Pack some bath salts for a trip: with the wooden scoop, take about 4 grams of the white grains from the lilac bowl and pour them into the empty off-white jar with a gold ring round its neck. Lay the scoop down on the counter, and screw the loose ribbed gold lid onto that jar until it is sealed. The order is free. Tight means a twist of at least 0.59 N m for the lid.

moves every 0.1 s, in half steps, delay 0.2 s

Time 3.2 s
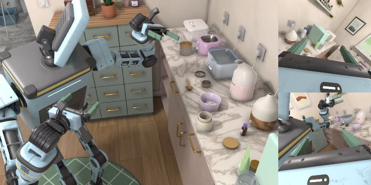C537 R442647437536507593593509463110e378706394 L527626515566507425431466436110e500692590

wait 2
L502498499
L507494496498500501500
L512490495494498500500
L516488494492496500500
L521486491492496500500
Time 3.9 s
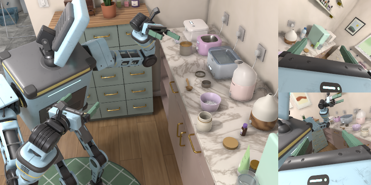C537 R442647437536507593593509463110e378706394 L529625514566505425432464437110e500691590

L526482488489496501500e508492492
L532480488487496501500
L537478487487496501500
L539476485486494498500
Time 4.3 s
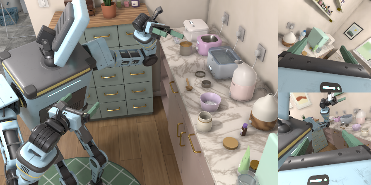C537 R442647437536507593593509463110e378706394 L535620512569499427434458438110e501689589

L541476484484494498500
L546476483484494498500
L550476484485492496500
L552476485485492494500
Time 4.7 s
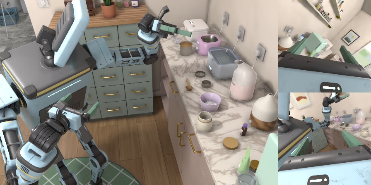C537 R442647437536507593593509463110e378706394 L544616509572492431436453439110e502685589

L554478483485492494500
L556482484487492493500e508482494
L556486484488492489500e504478501
L555488486489492487500e501478504
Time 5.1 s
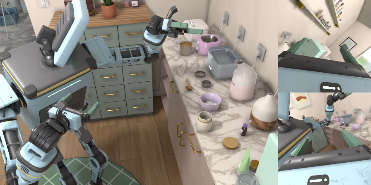C537 R442647437536507593593509463110e378706394 L557611505575480437437450441110e504682588

L553492487491494487500e501480502
L553498487495494486500e501480504
L555508487500494485500e500482506
L552510491503496482500e501478504
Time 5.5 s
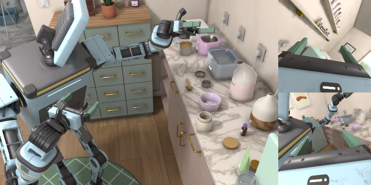C537 R442647437536507593593509463110e378706394 L568610502576470442436452440110e504677588

L550520492506500483500e498482508
L547528494510500484500e498480508
L547538496514502485500e495484511
L544548497516504488500e495482511
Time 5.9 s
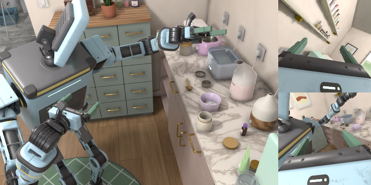C537 R442647437536507593593509463110e378706394 L579614501573464442431464437110e504673590

L535550493517510490500e496484509
L524558486519514492500e499488504
L521564485522516495500
L517572490525518498500
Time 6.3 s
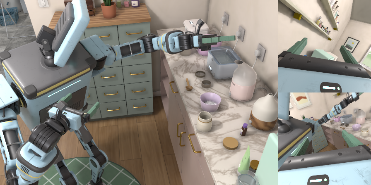C537 R442647437536507593593509463110e378706394 L587627499564468431424479439110e504670591

L516582496526518503500
L515592504527516507500e497492505
L515596512530514510500
L514606518533514515500
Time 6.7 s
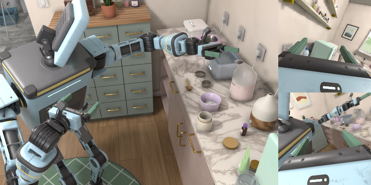C537 R442647437536507593593509463110e378706394 L590642498556481419417488445110e503668592

L513604528531512516500
L509606536530510518500
L508604541532508519500
L506600547532506521500e496494507
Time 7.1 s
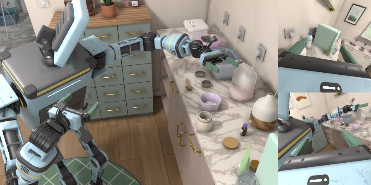C537 R442647437536507593593509463110e378706394 L593665504549508413414490450110e502667594

L503596550529504522500e497492510
L500586554527502522500e496494507
L496582555525500521500e496500507
L496574555524500521500e498500506
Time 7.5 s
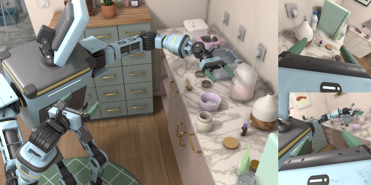C537 R442647437536507593593510463110e378707394 L594686515543534416414486450110e501666595

L495568550522498518500e497502503
L494558546520498518500e497500505
L493550544517498515500e497500505
L494538538513498512500e499500504
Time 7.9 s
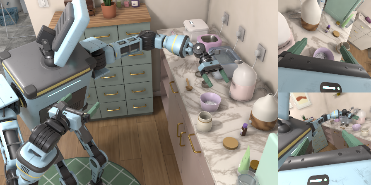C537 R442647437536507593593509463110e378706394 L592700526538553424417482447110e500666596

L494532531512498511500e499500502
L496522522508498508500e500500500
L498514514505500505500e500498500
L498508506503500503500
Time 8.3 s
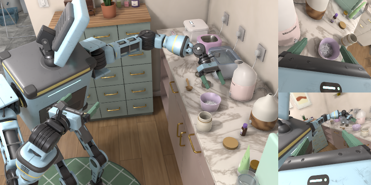C537 R442647437536507593593509463110e378706394 L591707533534562429419480444110e500666597

hold
hold
hold
L501508496500500500460
